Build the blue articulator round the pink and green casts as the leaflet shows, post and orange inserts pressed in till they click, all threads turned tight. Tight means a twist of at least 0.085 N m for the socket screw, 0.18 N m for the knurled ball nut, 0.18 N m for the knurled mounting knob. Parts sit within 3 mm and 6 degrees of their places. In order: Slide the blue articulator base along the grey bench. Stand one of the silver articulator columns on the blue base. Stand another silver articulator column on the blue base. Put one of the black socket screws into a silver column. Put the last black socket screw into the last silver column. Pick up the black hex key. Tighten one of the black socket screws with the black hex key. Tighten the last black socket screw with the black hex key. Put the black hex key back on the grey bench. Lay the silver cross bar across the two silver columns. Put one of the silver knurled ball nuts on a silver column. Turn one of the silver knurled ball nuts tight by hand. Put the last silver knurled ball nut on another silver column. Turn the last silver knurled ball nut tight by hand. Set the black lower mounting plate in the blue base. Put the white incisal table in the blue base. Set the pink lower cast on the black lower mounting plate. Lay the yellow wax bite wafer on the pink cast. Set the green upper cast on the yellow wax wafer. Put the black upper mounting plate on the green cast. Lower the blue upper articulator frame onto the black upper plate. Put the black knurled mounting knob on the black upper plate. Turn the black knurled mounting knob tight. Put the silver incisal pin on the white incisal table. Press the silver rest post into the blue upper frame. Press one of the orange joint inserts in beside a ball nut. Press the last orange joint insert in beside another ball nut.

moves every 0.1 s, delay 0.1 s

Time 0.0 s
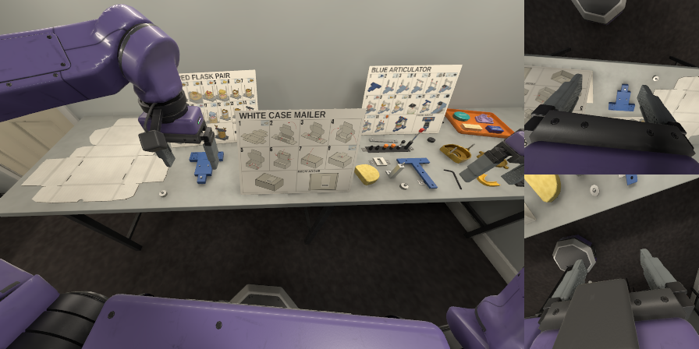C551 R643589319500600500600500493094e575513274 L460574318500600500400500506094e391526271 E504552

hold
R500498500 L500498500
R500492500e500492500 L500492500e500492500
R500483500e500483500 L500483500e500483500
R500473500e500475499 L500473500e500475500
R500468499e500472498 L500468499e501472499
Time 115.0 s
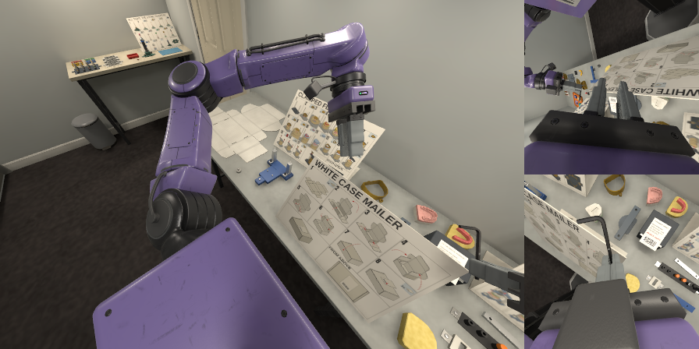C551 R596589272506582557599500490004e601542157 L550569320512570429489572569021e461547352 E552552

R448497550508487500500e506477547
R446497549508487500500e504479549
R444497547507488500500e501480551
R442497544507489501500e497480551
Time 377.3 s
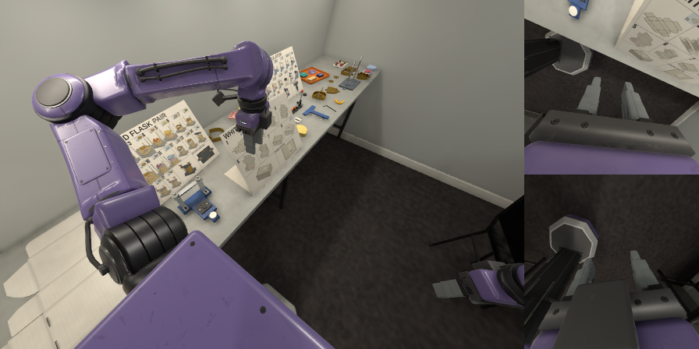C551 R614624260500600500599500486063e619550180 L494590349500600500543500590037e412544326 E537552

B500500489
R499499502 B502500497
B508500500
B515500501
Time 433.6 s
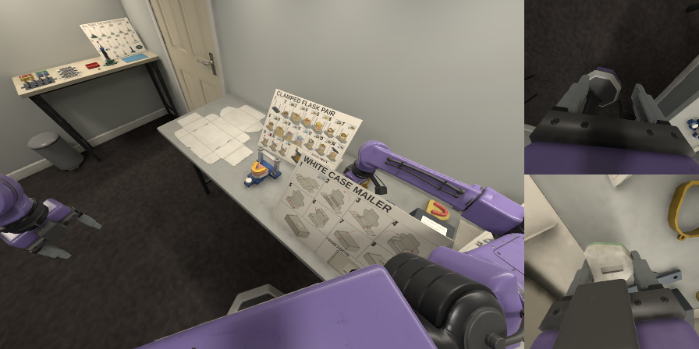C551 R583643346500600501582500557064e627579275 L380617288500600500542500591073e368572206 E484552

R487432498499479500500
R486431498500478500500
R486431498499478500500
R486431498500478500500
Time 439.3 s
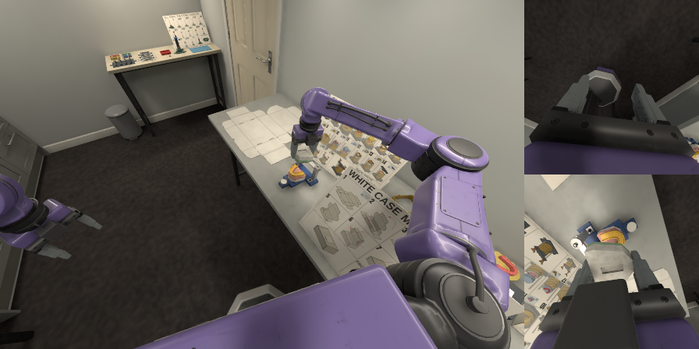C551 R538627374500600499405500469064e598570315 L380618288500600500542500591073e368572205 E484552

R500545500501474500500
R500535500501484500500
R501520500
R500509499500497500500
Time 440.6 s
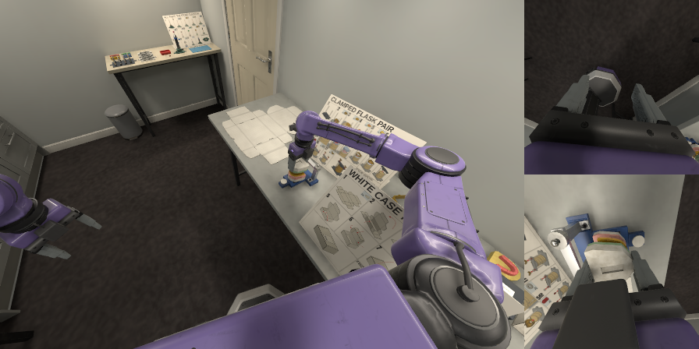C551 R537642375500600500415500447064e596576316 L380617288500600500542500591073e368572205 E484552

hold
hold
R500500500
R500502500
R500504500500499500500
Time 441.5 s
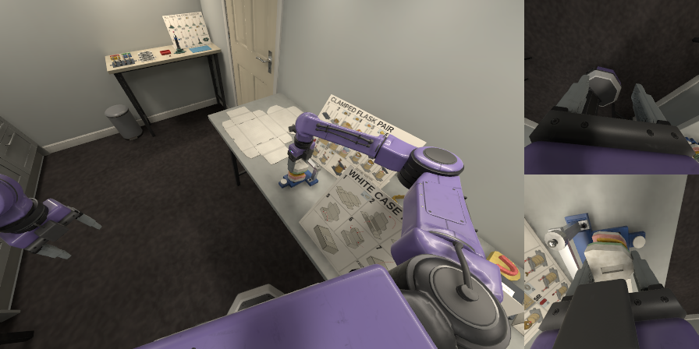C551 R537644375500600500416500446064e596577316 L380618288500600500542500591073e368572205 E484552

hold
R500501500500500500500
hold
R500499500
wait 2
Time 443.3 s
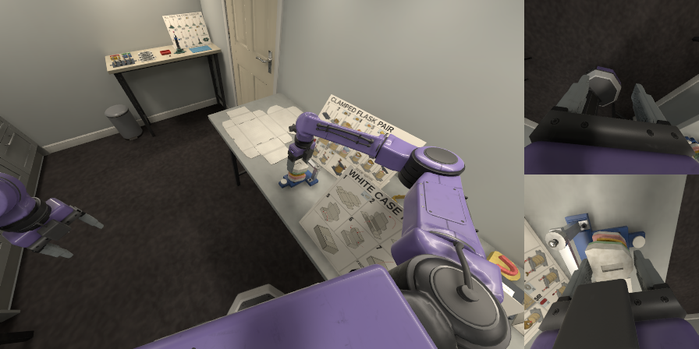C551 R538641375500600500416500446073e597575316 L383618289500600500544500590073e368570208 E484552

R512459490500506500500 L546499518500512500500
R520454482500509500500 L547500518500512500500
R527450476500513500500e529483477 L539499514500509500500
R530450472499515500500e530486474 L529499510500506499500
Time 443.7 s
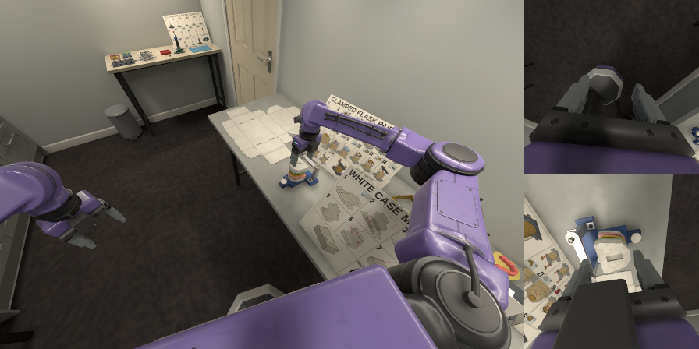C551 R541630372500600500413500451073e601571313 L396617295500600500554500584073e367565216 E484552

R532450470499517500500e529487472 L516499505500503499500
R532451470499518500500e527487471
R532451469499518500500e525490471
R532452469499518500500
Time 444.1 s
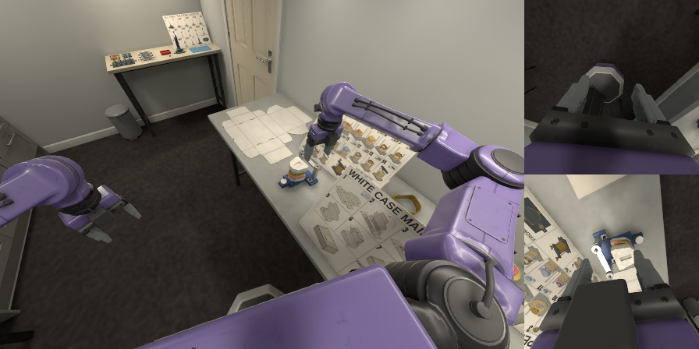C551 R551613363500600501405500468073e610566304 L403617297500600500559500581073e367561221 E484552

R533451469499518500500
R534452470499517499500
R532454471499515499500
R529458473499512499500
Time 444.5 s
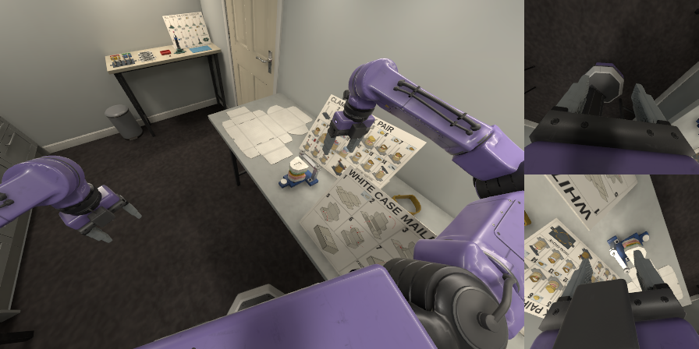C551 R563594352499600501400500490073e619564292 L403617298500600500559500581073e367561221 E484552

R523466478499509500500
R518475484499506500500
R510486491
hold
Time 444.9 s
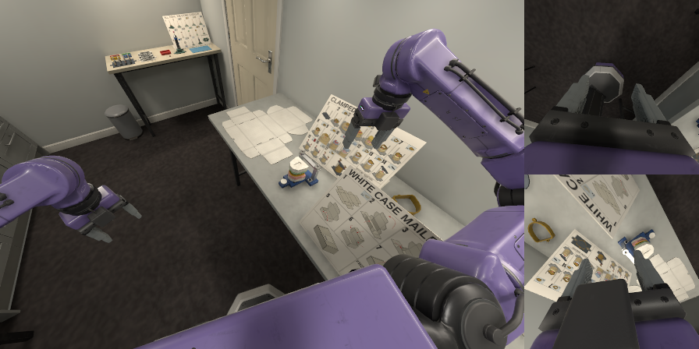C551 R571583345499600501400499500073e622564287 L403617298500600500559500581073e368561222 E484552

L500500501
hold
hold
hold
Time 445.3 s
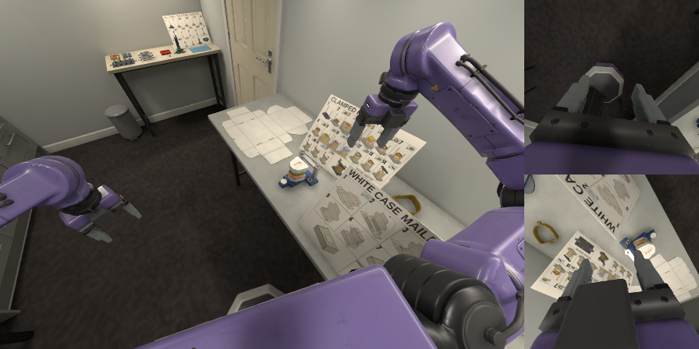C551 R572582344500600500400500501073e622563287 L403617298500600500559500581073e368561221 E484552

B499500497
B498500492
B497500485
B495500479
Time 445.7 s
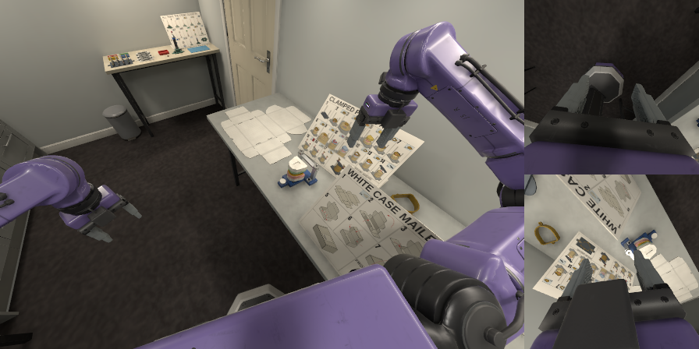C551 R572582344500600500400500501073e622563287 L403617298500600500559500581073e368561221 E484552

R502500499 B493500473
B492500466
B491500460
L501500500 B489500455
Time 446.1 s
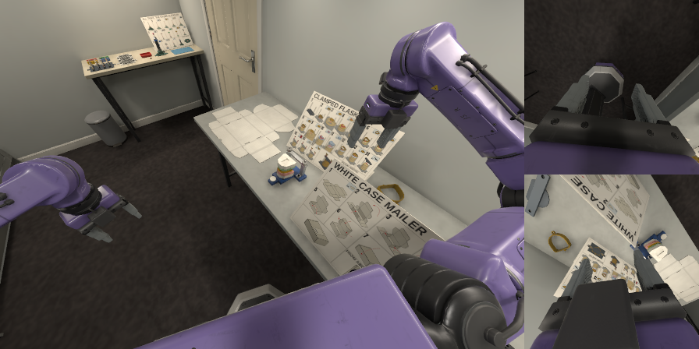C551 R572582344500600500400500501073e622563287 L403617298500600500559500581073e368561222 E484552

L501500501 B488501450
R501499499 B487501444
B485501439
B484501436
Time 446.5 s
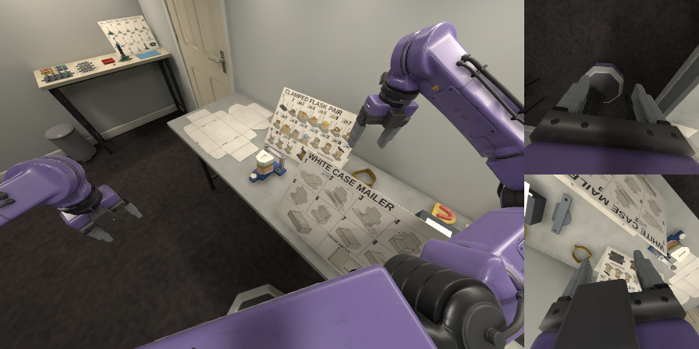C551 R572582344500600500400500501073e622563287 L403617298500600500559500581073e368561222 E484552

B483501430
B482501426
B481501422
B480502419
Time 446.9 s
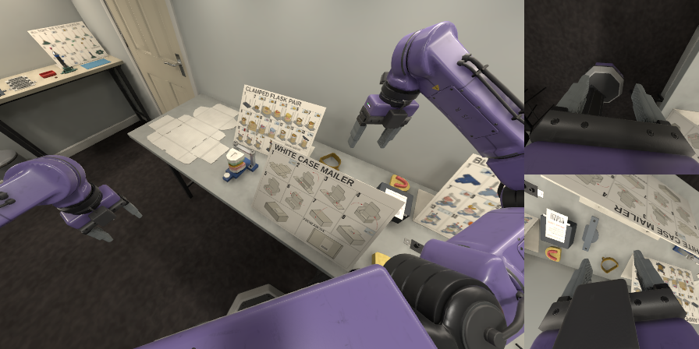C551 R572582344500600500400500501073e622563287 L403617298500600500559500581073e368561222 E484552

B480502415
R501500499 L501499500 B479502413
B478502412
B477502409
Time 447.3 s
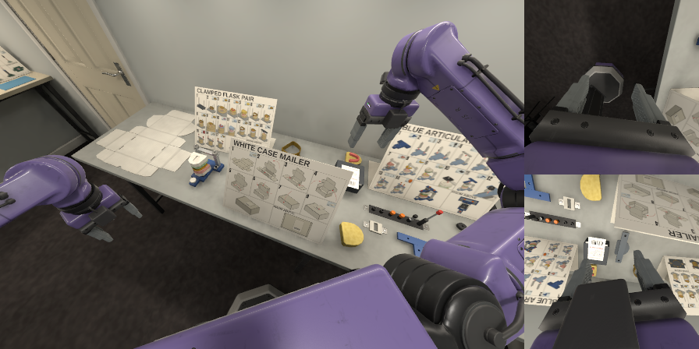C551 R572582344500600500400500501073e620563291 L403617298500600500559500581073e367561219 E484552

B478502408
B478502406
B477502407
B477502406
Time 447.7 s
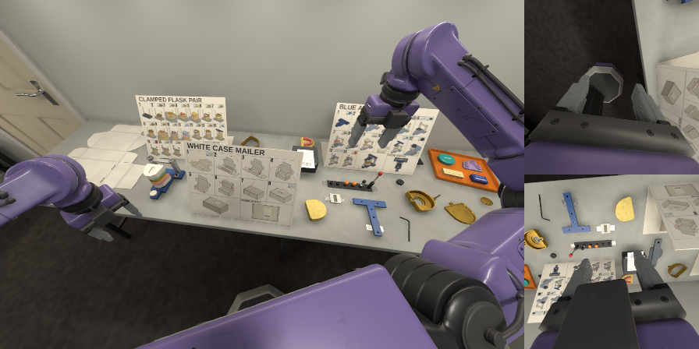C551 R572582344500600500400500501073e622564286 L403617298500600500559500581073e368561222 E484552

B477502407
B478502407
B478502409
B478502410
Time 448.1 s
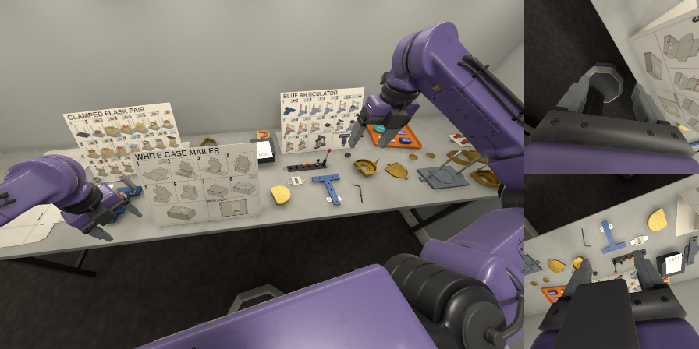C551 R572582344500600500400500501073e622564287 L403617298500600500559500581073e367561222 E484552

B478502412
B479502415
B480502418
B481502421
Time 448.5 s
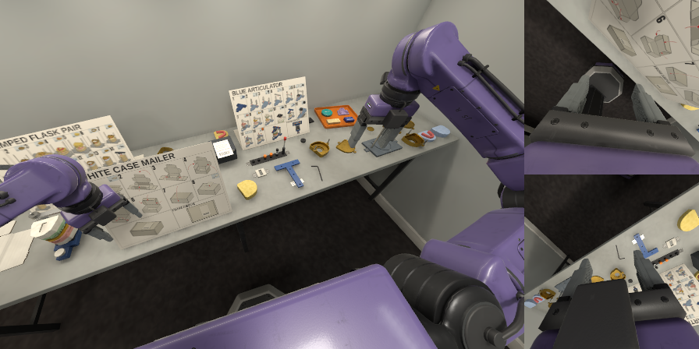C551 R572582344500600500400500501073e622564287 L403617298500600500559500581073e367561222 E484552

B481502424
B482502428
B483502433
R499499500 L499500499 B485502437
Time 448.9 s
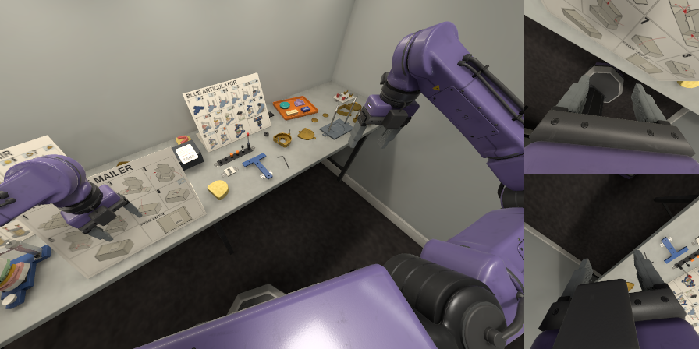C551 R572582344500600500400500501073e620564290 L403617298500600500559500581073e367561220 E484552

B486501442
B487501447
B488501452
R499500500 B490501456
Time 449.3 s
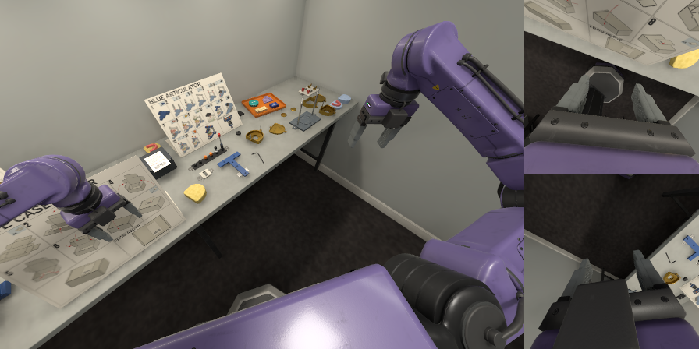C551 R572582344500600500400500501073e622563287 L403617298500600500559500581073e368561222 E484552

L500500499 B491501463
B492501469
B494501475
B496501480
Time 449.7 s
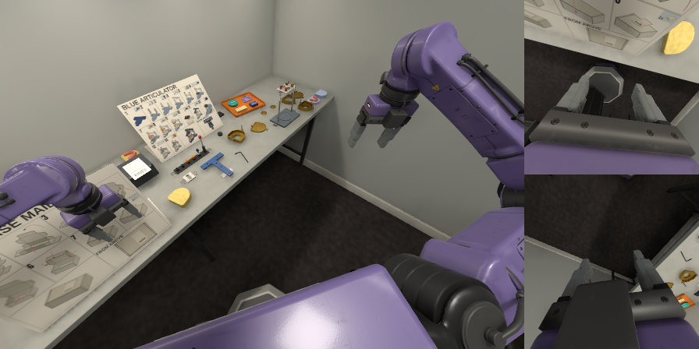C551 R572582344500600500400500501073e621563288 L403617298500600500559500581073e367561221 E484552

R498500500 L499500500 B497501486
R498500501 L499500500 B498501492
hold
hold
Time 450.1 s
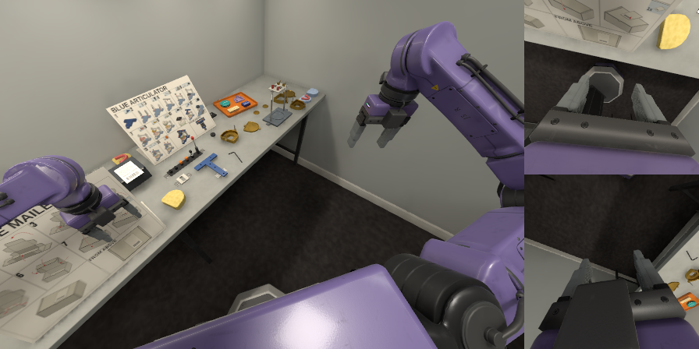C551 R572582344500600500400500501073e622563287 L403617298500600500559500581073e367561222 E484552

hold
hold
L500500500
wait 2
R500500500
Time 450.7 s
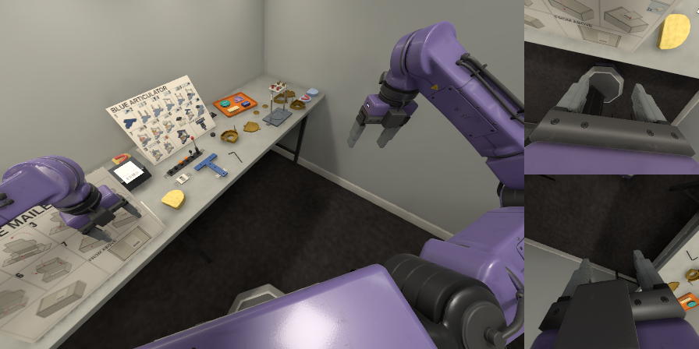C551 R572582344500600500400500501073e622563287 L403617298500600500559500581073e368561222 E484552

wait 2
B501500499
B505500494
B513500485
B522499472
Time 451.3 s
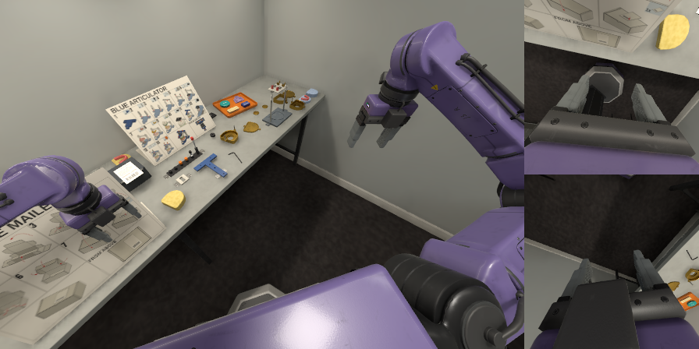C551 R572582344500600501400500501073e622563288 L403617298500600500559500581073e367561223 E484552

R500501503 L500501504 B532499457
B540498445
B548497436
R502501501 B555495427
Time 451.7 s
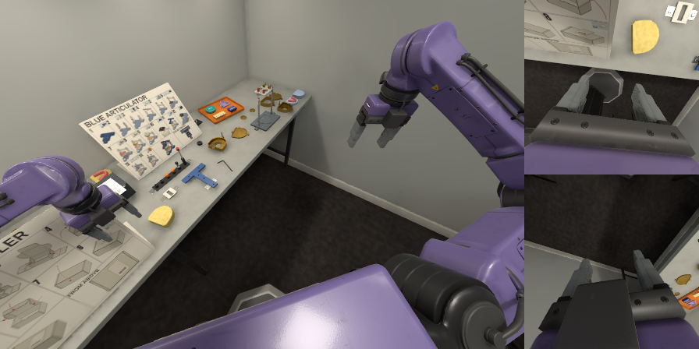C551 R572582344500600500400500501073e622563288 L403617298500600500559500581073e369561217 E484552

L501500501 B562494421
L501500502 B567494418
B570493416
R501501502 B573493412
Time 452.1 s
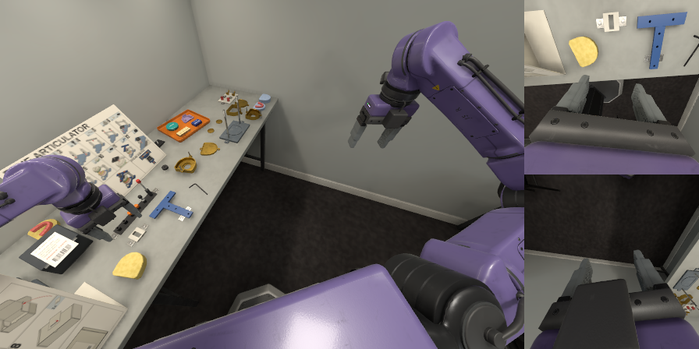C551 R572582344500600500400500501073e623563287 L403617298500600500559500581073e368561222 E484552

B575492411
B575492413
B574492415
B572493419
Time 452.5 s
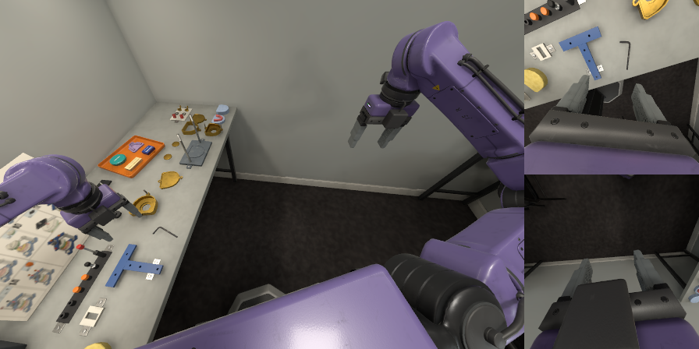C551 R572582344500600500400500501073e623563286 L403617298500600500559500581073e368561222 E484552

B569494424
B564494429
B558495435
B551496443
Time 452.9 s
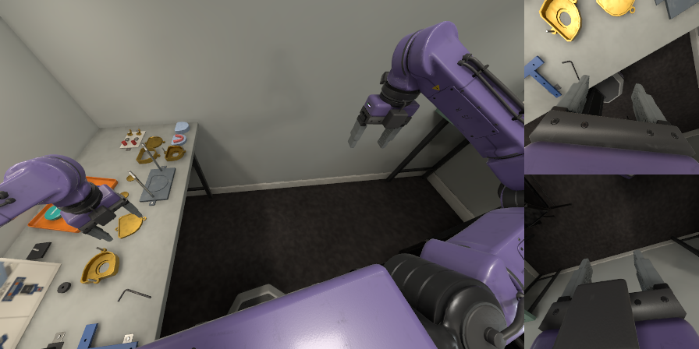C551 R572582344500600500400500501073e623563286 L403617298500600499559500581073e368561221 E484552

B544496453
R500499498 L500499497 B536497461
B527498472
B518498484
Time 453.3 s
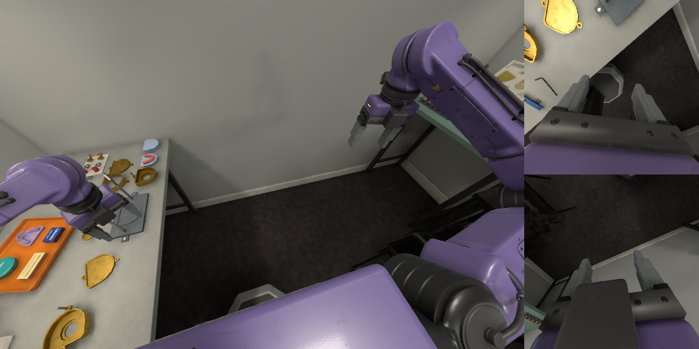C551 R572582344500600500400500501073e622563286 L403617298500600499559500581073e368561221 E484552

R498499498 L499499496 B509498493
hold
hold
hold
